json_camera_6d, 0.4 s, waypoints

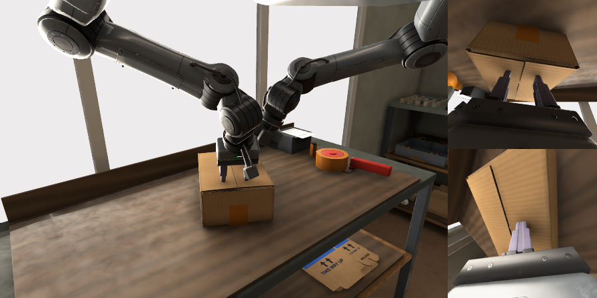R 65 35 862, -45 83 34, 89 39 23, 0. L 28 66 767, -3 63 77, -99 5 -9, 48. Base. Camera 1325, -3 -94 -35
{"right": {"position": [0.065, 0.035, 0.862], "rotation": [-0.055, -0.404, 0.913, 0.892, 0.392, 0.227], "gripper": 0.000}, "left": {"position": [0.028, 0.066, 0.767], "rotation": [0.096, 0.771, -0.630, -0.995, 0.053, -0.087], "gripper": 0.048}, "base": [0.000, 0.000, 0.000]}

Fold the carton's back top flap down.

{"right": {"position": [0.068, 0.038, 0.863], "rotation": [-0.058, -0.404, 0.913, 0.896, 0.383, 0.226], "gripper": 0.000}, "left": {"position": [0.028, 0.071, 0.769], "rotation": [0.096, 0.767, -0.635, -0.995, 0.057, -0.082], "gripper": 0.048}, "base": [0.000, 0.000, -0.001]}
